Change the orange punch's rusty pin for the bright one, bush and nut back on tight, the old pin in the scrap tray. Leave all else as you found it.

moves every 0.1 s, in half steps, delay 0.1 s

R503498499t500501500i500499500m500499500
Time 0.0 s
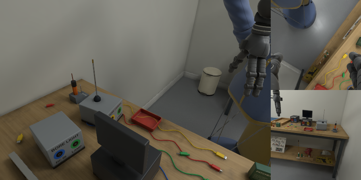C534 R607579392500600499490499400153t500408677i515590678m485590678e606478504

R503498499500520500500t500509500i500491500m500491500
R501498498500550500500t500512500i500488500m500488500e502498501
R501500498500550500500t500511500i500489500m500489500e517486502
Rt500509499i500490499m500490499
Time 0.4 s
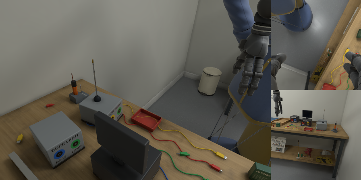C534 R607579392500600499468499405139t500418677i515580679m485580679e606478504

R503498499500506500500t500507499i500489499m500489499
Rt500506500i500489500m500489500
Rt500506500i500488500m500488500
Rt500507500i500488500m500488500
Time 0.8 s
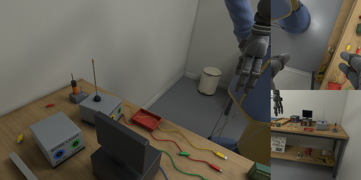C534 R607579392500600499462499407118t500427677i515567678m485567678e608476504

Rt500508500i500488500m500488500
Rt500508500i500488500m500488500
Rt500509500i500488500m500488500
Rt500509500i500488500m500488500 B503501502
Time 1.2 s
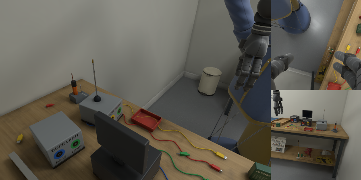C534 R607579392500600499463499407094t500436677i515553678m485553678e607476504

Rt500509500i500488500m500488500 B510504506
Rt500509500i500488500m500488500 B520507512
Rt500510500i500488500m500488500 B531511518
Rt500512500i500489500m500489500 B540515524
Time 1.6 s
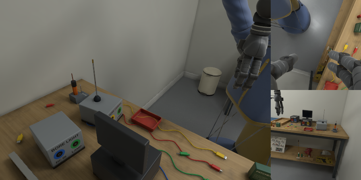C534 R603579388500600499465499406069t500447677i515538678m485538678e602476501

Rt500512500i500495500m500495500 B546518528
Rt500512500i500496500m500496500 B551519531
Rt500512500 B553520532
Rt500503499i500496499m500496499 B553520532
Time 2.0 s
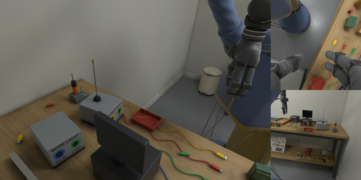C534 R588579373500600499473499404047t500461677i515531678m485531678e579476486

Rt500511497i500490498m500490498 B549519529
Rt500502500i500499500m500499500 B545517527
Rt500511498i500494499m500494499 B537514522
Rt500499501i500505501m500505501 B528510517
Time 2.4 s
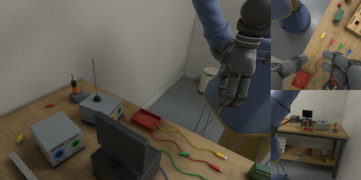C534 R574579356501600499482500402033t500469676i515525677m485525677e555476468

Rt500499501 B518507511
hold
hold
hold
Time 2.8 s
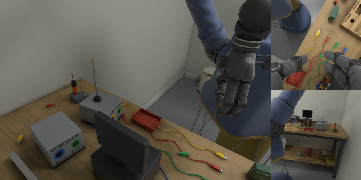C534 R571579351501600500484500401037t500470676i515529678m485529678e546476460

hold
hold
hold
hold
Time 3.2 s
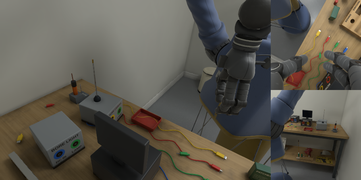C534 R571579352501600499484499401037t500469676i515529678m485529678e546476460

hold
R491500509500504500500
R475500523500508500500
R454500541500516500500
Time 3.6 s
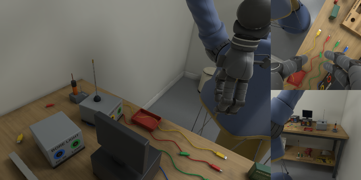C534 R569579353501600499482499402037t500469676i515529678m485529678e546476461

R439500557499522502500
R428500566499526502500e470510575
R423502571499526502500e474510577
R420502571501528503500e476512578
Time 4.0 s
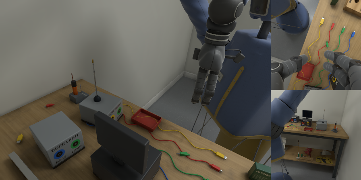C534 R555580366500600498466498406037t500469676i515529678m485529678e540479474

R421502570502528501500e496496577
R422502568502528501500e513484574
R421500570501528503500e507494573
R421500570501526503500e494508569
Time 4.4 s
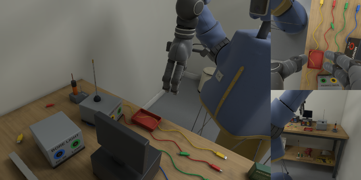C534 R537580382500600498447498415037t500469676i515529678m485529678e538478492

R419502571499528502500e488514566
R422502568501528503500
R422502568501528503500e496512556
R422502568501528503500e518492552
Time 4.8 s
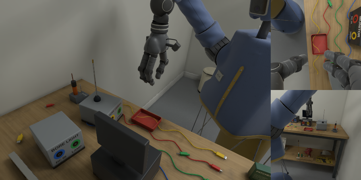C534 R519581397499600498430498428037t500469676i515529678m485529678e536481507

R421500570501526503500e522490549
R424498569501526503500e507504547
R419502571501528503500e497516546
R420502569501528503500e492518541
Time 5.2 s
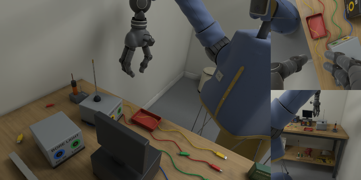C534 R501582413498600498417497444037t500469676i515529678m485529678e539481518

R419502566501528503500e492518534
R413502552501528503500e486518518
R405502536501528503500e481518497
R397502521503528504500e473518477
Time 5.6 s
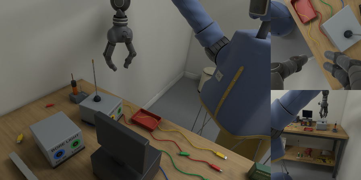C534 R481583427497600498407497463037t500469676i515529678m485529678e537485525

R397502508503528504500e468518461
R396504501501528503500e467520451
R394504500500528504500e467522447
R394502500502528505500
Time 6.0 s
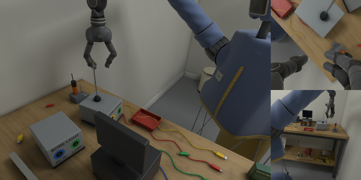C534 R458584430497600499401497484037t500469676i515529678m485529678e531488518

R394502500502528505500
R393502499500526504500e460532430
R397508499501526503500e462534426
R418530498503520504500e462542442
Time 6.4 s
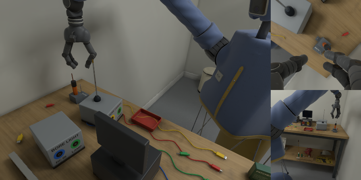C534 R434585431496600500400496505037t500469677i515529678m485529678e524494505

R445552497502514505500
R475552496
R496536495
R505516496
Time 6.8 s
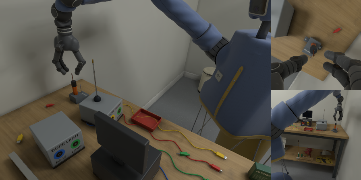C534 R423595431495600501401495514037t500469677i515529678m485529678e517502498

R505504496
hold
hold
hold
hold
